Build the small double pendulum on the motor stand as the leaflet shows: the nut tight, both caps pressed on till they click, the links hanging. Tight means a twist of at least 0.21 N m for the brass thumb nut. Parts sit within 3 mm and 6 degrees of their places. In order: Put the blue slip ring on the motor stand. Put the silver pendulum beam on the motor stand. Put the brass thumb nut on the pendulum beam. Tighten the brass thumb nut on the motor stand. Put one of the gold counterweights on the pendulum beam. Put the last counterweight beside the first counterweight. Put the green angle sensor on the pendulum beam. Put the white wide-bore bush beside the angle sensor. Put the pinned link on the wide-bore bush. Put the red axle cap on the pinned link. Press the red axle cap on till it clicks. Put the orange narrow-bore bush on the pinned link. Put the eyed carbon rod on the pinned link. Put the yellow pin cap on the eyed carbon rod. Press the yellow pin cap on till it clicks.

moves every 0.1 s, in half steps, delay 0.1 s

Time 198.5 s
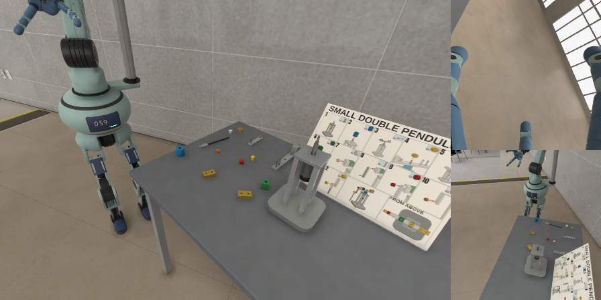C534 R383503411538529412419465453142t500418647i571541647m429541647e330463545

hold
R500506500
R500520500e500516500
R500536500e500534500
R498546504e500544500
R498548504500500500500e502540498
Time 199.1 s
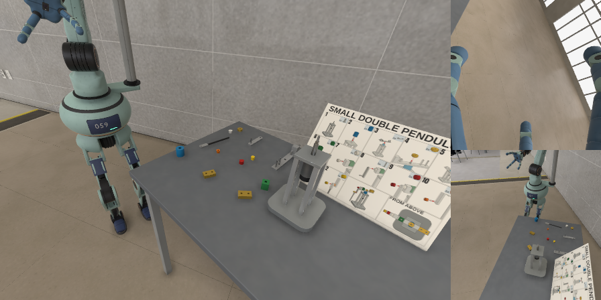C534 R383509411538530412419465453142t500418647i571541647m429541647e331466545

R502546498e502538498
R504542496e502538498
R502538500e502540500
R500538502e502538500
R500540500e502536500
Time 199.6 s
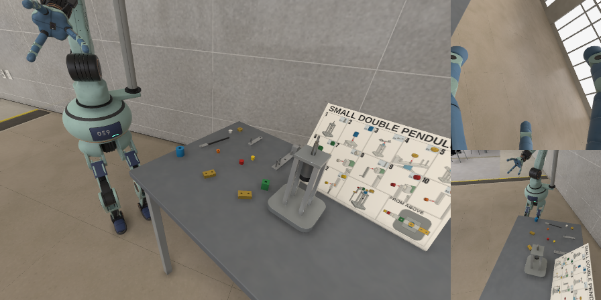C534 R383521411538530413419465453142t500418647i571541647m429541647e331477544

R500536498e502536500
R500524500e502536504
R500508500498500500500e500520504
R500500500
hold
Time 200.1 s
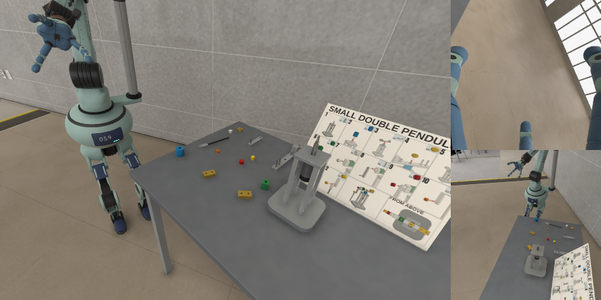C534 R383527411538529412419465453142t500418647i571541647m429541647e331486545

hold
hold
R516510506510498496500t500508500i493496500m507496500
R534520512518496492500t500512500i490494500m510494500
R552530520528496490500t500511500i490494500m510494500
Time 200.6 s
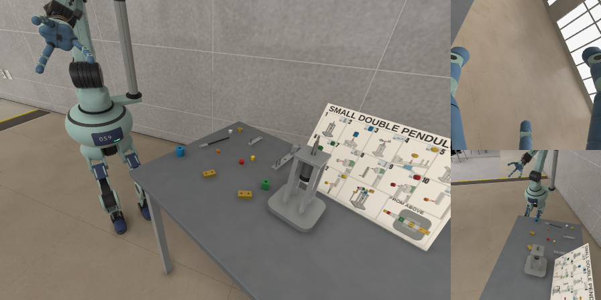C534 R385529412540532414419469451139t500422647i567539647m433539647e330485544

R568538528538498488500t500509499i491495499m509495499
R580538534542502486500t500506500i491495500m509495500
R588538543542508484500t500505500i490495500m510495500
R592538547542514484500t500505500i490494500m510494500
R594542549544518486500t500507500i490494500m510494500
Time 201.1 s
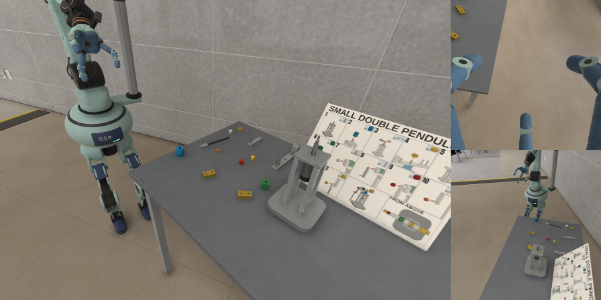C534 R405539421543555428415498447108t500435647i552530647m448530647e318481527

R584556540546518488500t500508500i490494500m510494500
R576576532548518490500t500508500i490494500m510494500
R564588512548518490500t500508500i490494500m510494500
R554594492544516490500t500508500i496498500m504498500
R556596484542516490500t500509500i495497500m505498500
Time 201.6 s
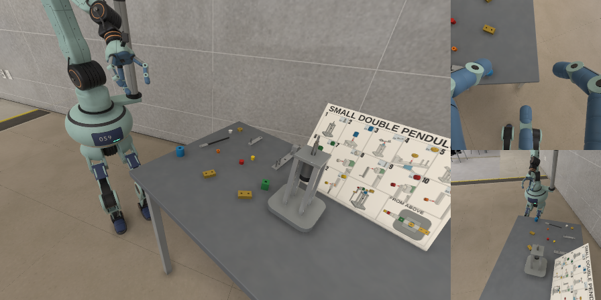C534 R425559429538578450408524469078t500447647i538522647m462522647e330477504

R560594486540516492500t500511500m503498500
R564596494540516494500t500502499i496498499m504498499
R564594500538516494500t500510498i484491496m516491496
R564594508536514496500t500502499i497498499m503498499
R564594514534514498500t500513498i487493496m513492496
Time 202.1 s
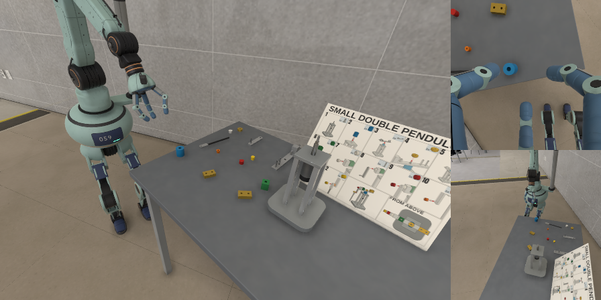C534 R442585429536590476407536495055t500459646i528516645m472517645e357479487

R556582518528512500500t500501501i507504502m493504502
R542566518522508500500
R530548516516506500500
R522534512512504500500
R512518508508502498500
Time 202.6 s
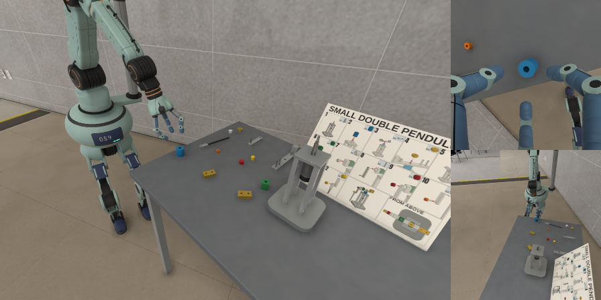C534 R454604434533594494407534512060t500462646i532519647m467519647e376489474

R504506502
hold
hold
R510522504498500500500
R518546506
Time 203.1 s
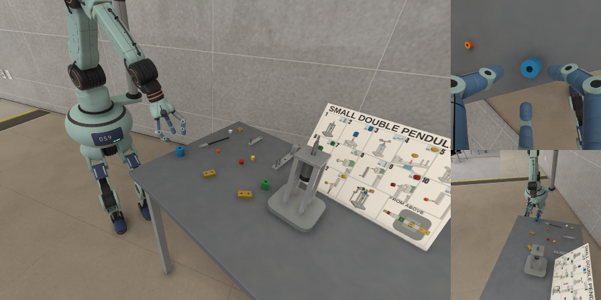C534 R456606434534594496407535513061t500461646i533519647m467519647e378490473

R516566506
R510574502
R504564500
R500548500
R498526500
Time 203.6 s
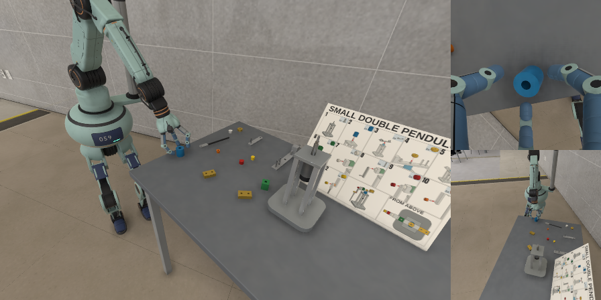C534 R459623435534594495407534513061t500461646i533519647m467519647e387498468

hold
hold
Rt500505500i496497500m504497500
hold
Ri495497500m504497500
Rt500504500i495498500m505498500
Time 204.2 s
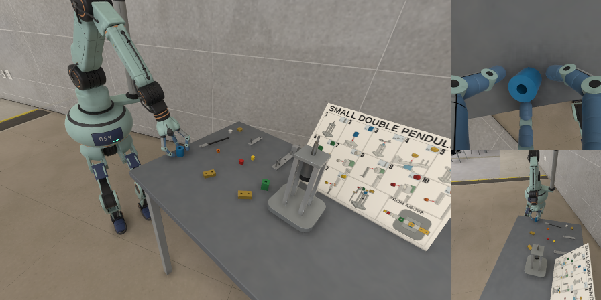C534 R459625435534594495407535513055t500465646i531517647m469518647e389499466

Rt500504500i495498500m505498500
Rt500504500i495498500m505498500
Rt500504500i496497500m504497500
Rt500504500i496497500m504497500
Rt500504500i496497500m504497500
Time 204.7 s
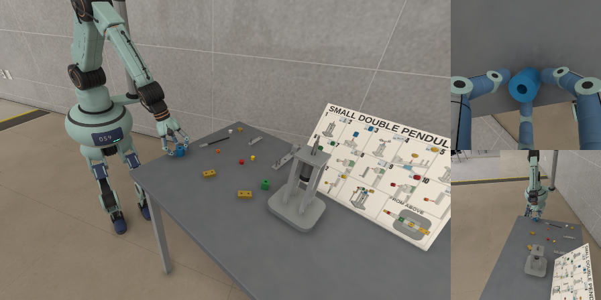C534 R459625435534594495407535513042t500471646i524514647m475515647e389499467

Rt500504500i495497500m505497500
Rt500504500i495498500m505498500
Rt500499500i499500500m502499500
Rt500504498i494497497m505497497
Rt500508497i489494495m510494495
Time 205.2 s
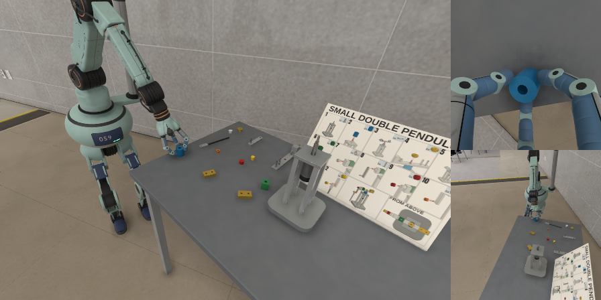C534 R459625435534594495407535513034t500474647i521512647m479512647e389499467

R500498500t500510496i488493494m512493494
R500478500t500507498i490494496m509495496
R498456496
R480438476498508502500
R460432450496516504500m510495496
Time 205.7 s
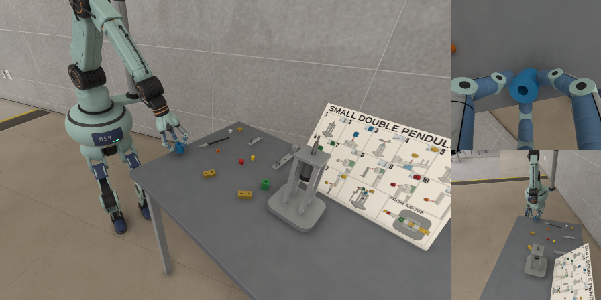C534 R458619434534594495407534513031t500476646i520511647m480511646e386497468

R444434432496520504500t500508497i489493495m512494495
R432436424496524504500t500509497i487493494m513493494
R426438424494526506500t500510496i486492493
R422438422492528508500
R420440424494528506500
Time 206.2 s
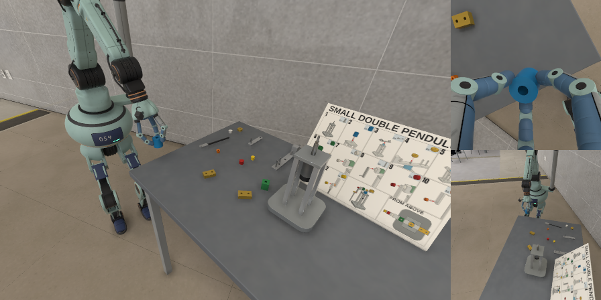C534 R441601415528595484411532531030t500476646i520511646m481511646e373489471

R422440424494530504500
R422438424496530504500
R422438426496528504500
R424436426498528504500
R424434424498528502500
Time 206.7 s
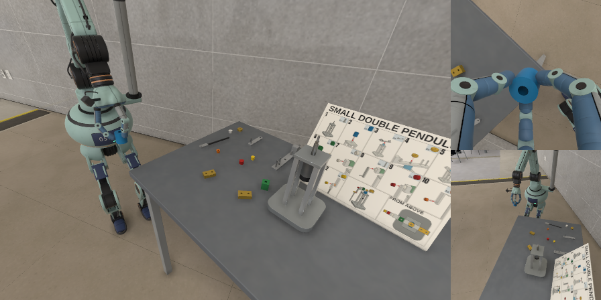C534 R419584394520594474421531553030t500476646i520511646m481511646e363484474

R428432422498528500500
R432434422500528498500
R430434420500528498500
R428434420498526498500
R428434424496524496500
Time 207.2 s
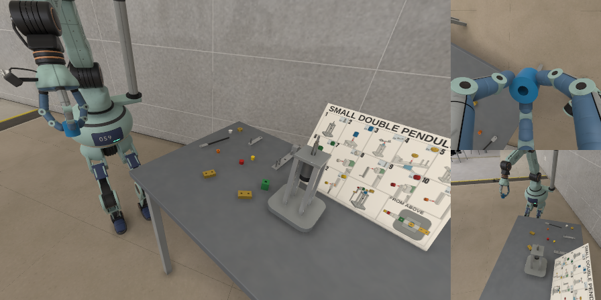C534 R400566373514594470438532571030t500476646i520511646m481511646e360485471

R424434426496526496500
R422436430498526498500
R424438436498524498500
R432446448496520498500
R440454460496516498500
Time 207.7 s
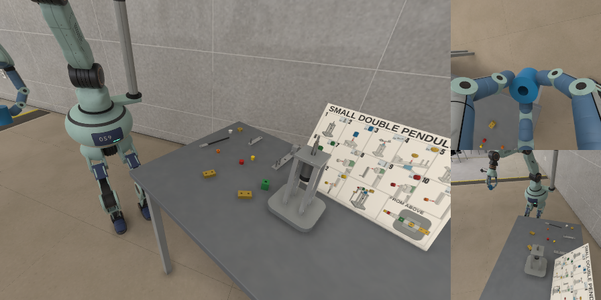C534 R379548353510593465457535583030t500476646i520511646m481511646e356488462

R456468472498512498500
R468478480498510500500
R484488490
Rt500509497i486493493m513492494
R500500500
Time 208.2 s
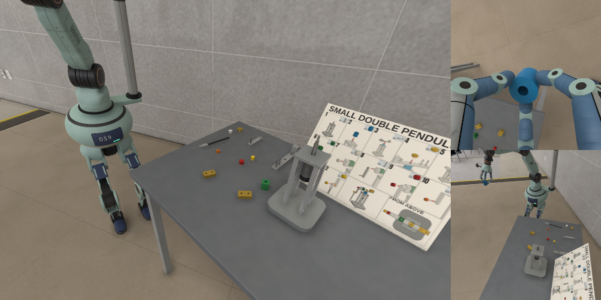C534 R370542348507593463464537586030t500476646i520511646m481511646e354490457

hold
hold
B500499501
B500497503
B501496506
B501494508
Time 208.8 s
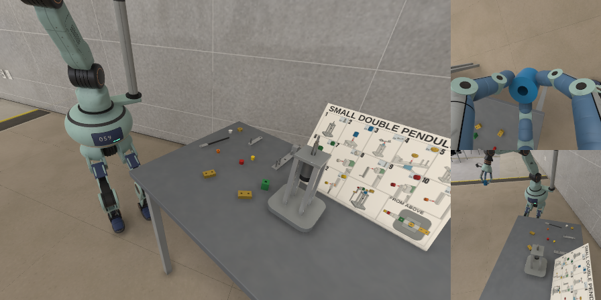C534 R370542348507593463464537585030t500476646i519511646m480511646e354490457

B501492510
B501490512
B501488514
B501486517
B502485519
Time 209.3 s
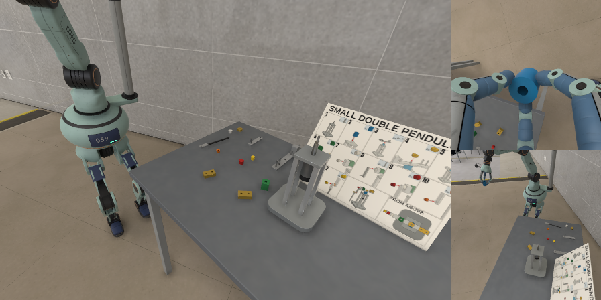C534 R373542345509593463460537584030t500476646i519511646m480511646e352490454

B502483521
B502481524
B502480526
B503479527
B503477528
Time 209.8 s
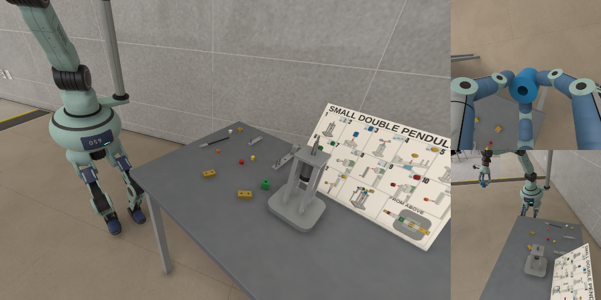C534 R379542341512593464453537580030t500476646i519511646m480511646e349490448

Rm514494494 B503475531
B503474533
B504473534
B504471536
B504470538
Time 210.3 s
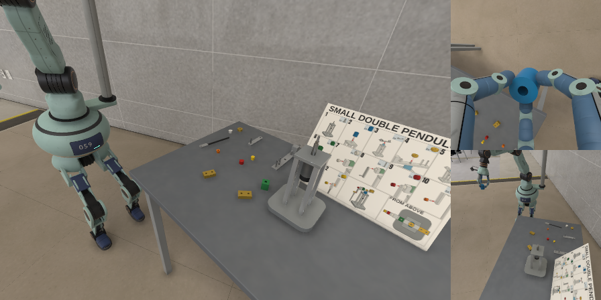C534 R388542336516593466444537574030t500476646i519511646m481511646e345490438

B504469539
B504468540
B504466542
B505465544
B505465544
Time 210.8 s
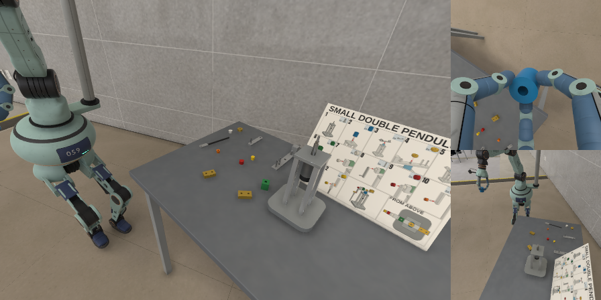C534 R400542332521593468434537565030t500476646i519511646m481511646e342490426

B505464546
B505463547
B506462548
R500500498 B506461548
B506460550
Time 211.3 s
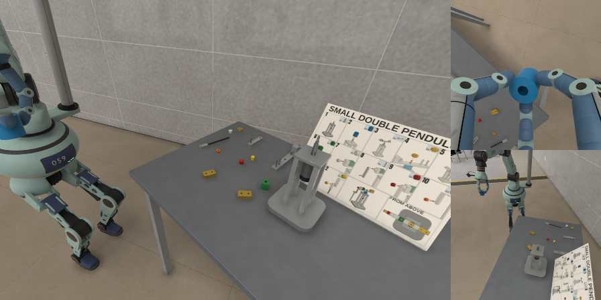C534 R414542329526593473423537552030t500476646i519511646m481511646e341490412

B505461550
B505460550
B506460550
B506459551
B506459551
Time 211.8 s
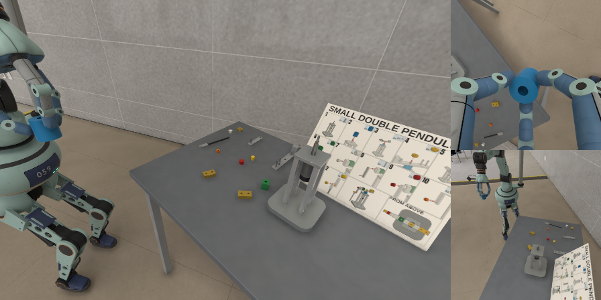C534 R430542328531593478415537537030t500476646i519511646m481511646e343490396

B506459552
B506460550
B506459552
B506460551
B505461550
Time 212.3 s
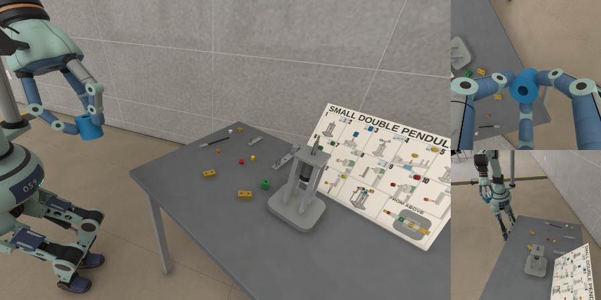C534 R447542331535593484409537520030t500476646i519511646m481511646e348490380

Rm513492494 B505461549
B506460549
B506461549
Rt500507497i488495495m511494495 B505462548
Rt500505498i490496496m509495496 B505463546
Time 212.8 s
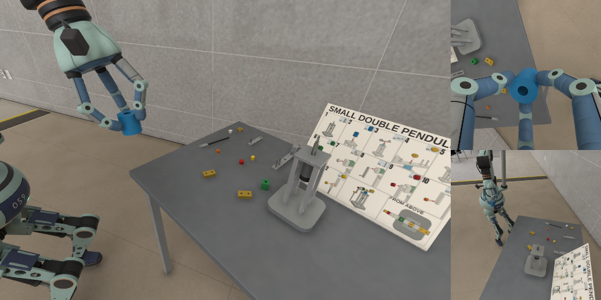C534 R462542336537593491407537502030t500476646i519511646m480511646e355490366

B505464545
Rt500506498 B505465545
Ri491495496 B505466543
B505466543
B504466542
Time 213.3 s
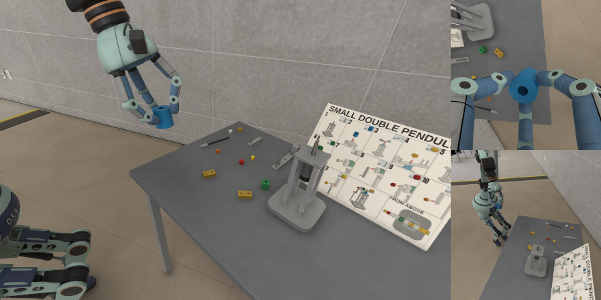C534 R475542344538593498408537486030t500476646i519511646m480511646e364490355

Rt500507497i489494495m511495495 B504467541
Rt500506498i491495496m510496496 B504469539
B504471536
B504472535
B504473535
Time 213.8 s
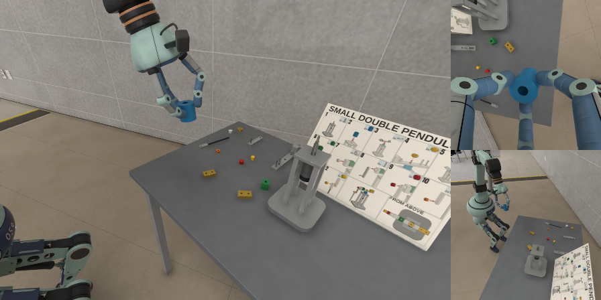C534 R484542352538593503411537473030t500476646i520511646m480511646e374490347

R502500498502500500500t500507497i489495495m511494495 B503475532
B503475531
B503477528
Rt500508497i488493494m513493494 B502479527
Rt500505498i491495496m510495496 B502481524
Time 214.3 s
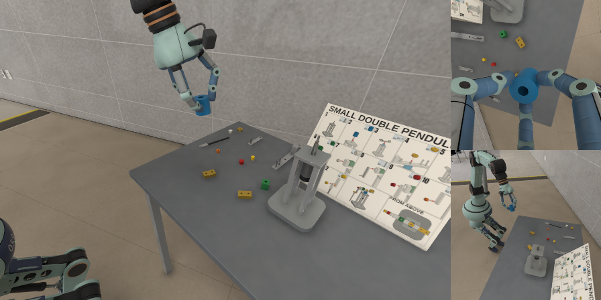C534 R491542360537593509415537462030t500476646i519511646m480511646e382490341

B502482522
B502484520
B502486518
B502487516
B501489514
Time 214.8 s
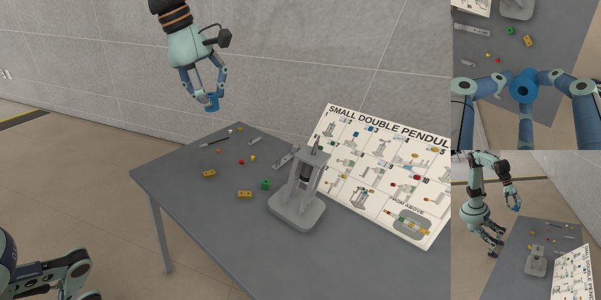C534 R496542366536593512419537455031t500476646i520511646m480511646e388490338

B501491512
B500493509
Rt500507498i489495495m511494495 B500494507
Rt500508497i487494494m512493494 B500496505
Rt500509497i486493494m514493494
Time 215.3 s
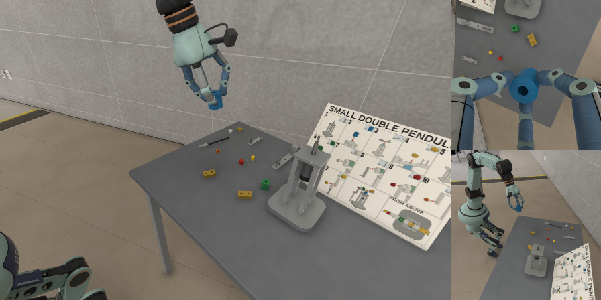C534 R497542369536593513421537452030t500476646i520511646m480511646e391490337

B501498500
B503494500
B505489500
B507483500
B509478500
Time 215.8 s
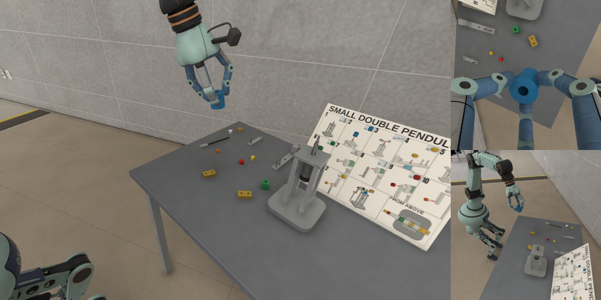C534 R500542368536592513421537452030t500476646i519511646m481511646e394490336

R500500500 B511473500
B512470500
B514467500
Rt500505499i490495496m510495496 B515465500
B515464500
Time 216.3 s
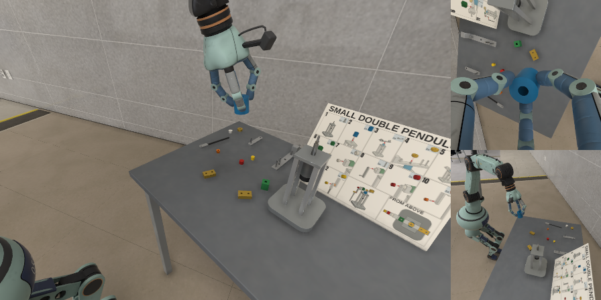C534 R514542363536592513421537452030t500476646i519511646m481511646e409490330

Rt500506498m510495495 B514464500
Rt500508497i488494495m512494495 B514465500
Ri487493494m513493494 B514468500
Rt500509496i486493493m514493493 B513470499
Rt500507497i488494494m512494494 B511472499
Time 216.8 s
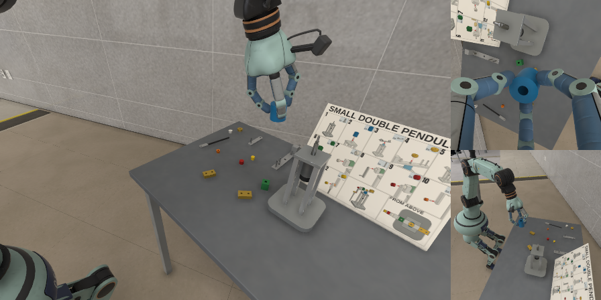C534 R534542355535593513421537452030t500476646i520511646m481511646e428490322

Rt500505498i490495496m509495496 B509477500
B508482500
B505488500
B503493500
hold
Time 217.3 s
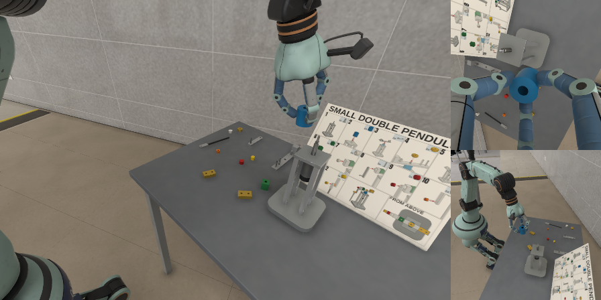C534 R546542350535593513421537452030t500476646i520511646m480511646e440490317

hold
Rt500507498i488494495m512494495
Rt500508497i486493494m513493494
Rt500509496i486493493
hold
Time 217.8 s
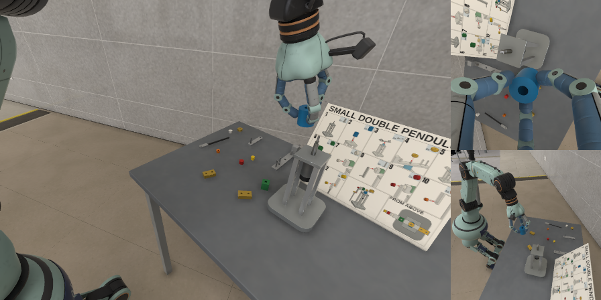C534 R546542350536593513421537452030t500476646i520511646m481511646e440490317

Rt500509497
Rm514493493
hold
hold
B502498500
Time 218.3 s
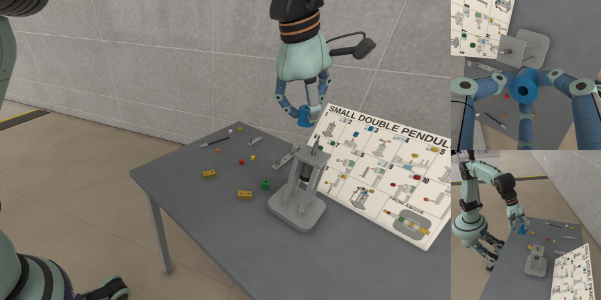C534 R546542350536593513421537452030t500476646i519511646m481511646e440490317

B507493500
B513488500
B515487500
B509492500
hold
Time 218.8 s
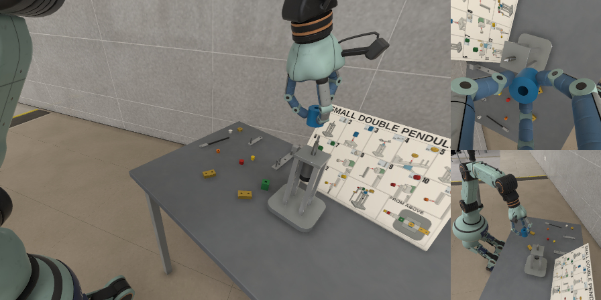C534 R553542350535593513421537452030t500476646i519511646m481511646e446490318

hold
hold
hold
hold
hold
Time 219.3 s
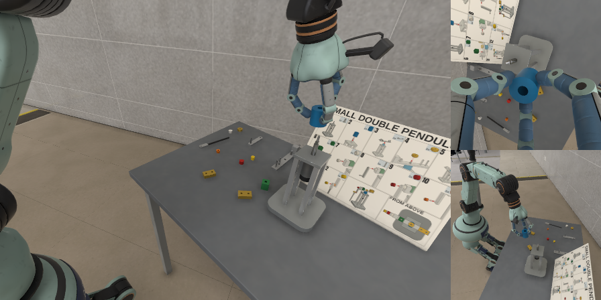C534 R553542350535593513421537452030t500476646i519511646m481511646e447490318

R512498512500494502500
R530498530502486504500
R544502548502476506500
R548508558504470506500
R538522552504470506500
